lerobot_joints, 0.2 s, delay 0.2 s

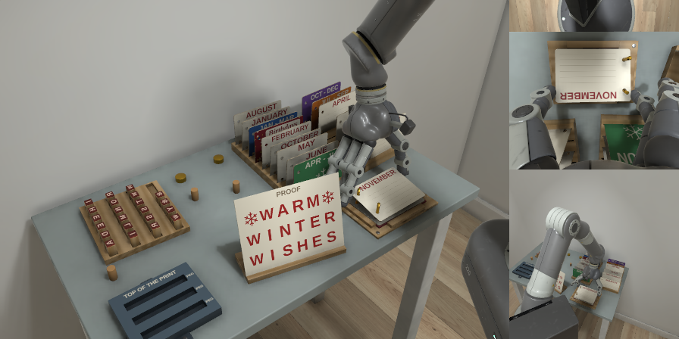R joints 60 28 -4 117 -15 58 -113, 239 -368 46, -13 21 -97, 83 56 0, 133, tips 0 -80 176, 30 113 167, 0 76 179, -30 113 167. Torso joints 699. Base. Camera 445 464 692, 5 -80 -60, -100 -4 -2
{"j1.pos": 59.9, "j2.pos": 27.6, "j3.pos": -3.7, "j4.pos": 116.5, "j5.pos": -15.4, "j6.pos": 58.5, "j7.pos": -113.1, "grip.pos": 87, "thumb_x.pos": 0.0, "thumb_y.pos": -80.0, "thumb_z.pos": 176.4, "index_x.pos": 30.3, "index_y.pos": 112.7, "index_z.pos": 166.6, "middle_x.pos": 0.0, "middle_y.pos": 76.4, "middle_z.pos": 178.6, "ring_x.pos": -30.3, "ring_y.pos": 112.7, "ring_z.pos": 166.6, "t1.pos": 698.9, "forward.pos": 0.0, "left.pos": 0.0, "turn_left.pos": 0.0}

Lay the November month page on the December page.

{"j1.pos": 59.9, "j2.pos": 28.4, "j3.pos": -3.6, "j4.pos": 116.7, "j5.pos": -15.0, "j6.pos": 57.2, "j7.pos": -112.8, "grip.pos": 91, "thumb_x.pos": 0.0, "thumb_y.pos": -83.2, "thumb_z.pos": 176.2, "index_x.pos": 30.3, "index_y.pos": 113.3, "index_z.pos": 166.8, "middle_x.pos": 0.0, "middle_y.pos": 79.4, "middle_z.pos": 178.4, "ring_x.pos": -30.3, "ring_y.pos": 113.3, "ring_z.pos": 166.8, "t1.pos": 699.0, "forward.pos": 0.0, "left.pos": 0.0, "turn_left.pos": 0.0}
